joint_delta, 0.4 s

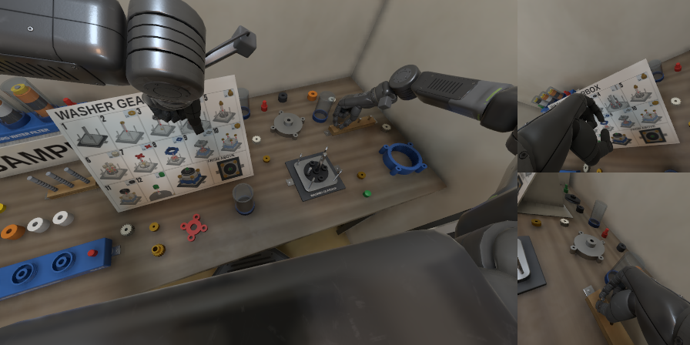R joints 85 65 -109 70 136 -46 -56, 501 -410 37, -11 14 -98, 77 64 0, 0, tips 15 38 124, 16 58 125, 7 44 71, -10 41 63, -21 39 57. L joints 119 22 -98 124 81 -99 123, 379 58 263, 0 -1 -100, -91 -42 0, 6, tips 17 -32 106, 18 -62 108, 6 -44 75, -10 -40 66, -22 -39 59. Torso joints 313. Base. Head -12 59. Camera 71 -16 567, 48 -11 -87, -21 -98 0

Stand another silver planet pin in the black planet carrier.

R516508501510487489516500t501503499i500498499m500500500r500500500l500500500 L500500500500500500500499t500500500i500500500m500500500r500500500l501500500 B500500500
